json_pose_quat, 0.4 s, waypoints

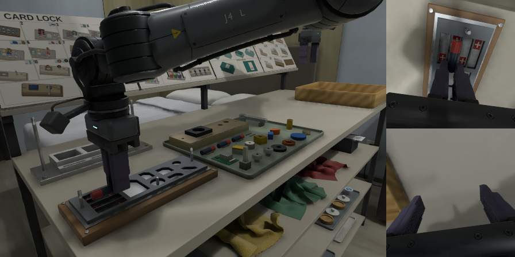R 428 -346 221, 0 0 -100, 0 100 0, 94. L 344 607 55, 0 0 -100, 100 0 0, 13. Base. Camera -42 778 271, 70 -65 -29, -69 -73 -3
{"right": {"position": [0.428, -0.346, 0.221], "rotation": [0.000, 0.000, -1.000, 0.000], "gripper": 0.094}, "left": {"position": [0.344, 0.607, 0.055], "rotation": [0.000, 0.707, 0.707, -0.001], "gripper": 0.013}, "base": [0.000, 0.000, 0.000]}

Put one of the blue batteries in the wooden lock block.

{"right": {"position": [0.428, -0.346, 0.222]}, "left": {"position": [0.344, 0.606, 0.050], "rotation": [-0.002, 0.703, 0.711, 0.000], "gripper": 0.007}}
